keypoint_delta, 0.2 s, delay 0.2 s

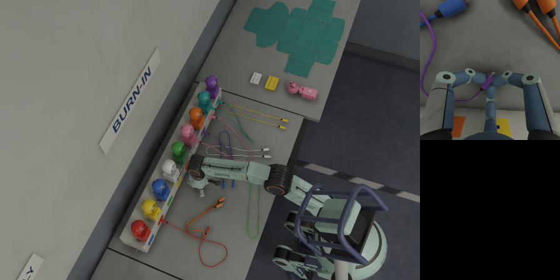R -126 1860 748, 0 100 0, -74 0 -67, 9, tips 0 -16 132, 9 7 130, -8 7 130. Base. Camera 1868, -4 88 47, 100 4 0

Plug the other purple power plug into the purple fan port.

R500494500493500494507500506t500507496i496495497m504495497
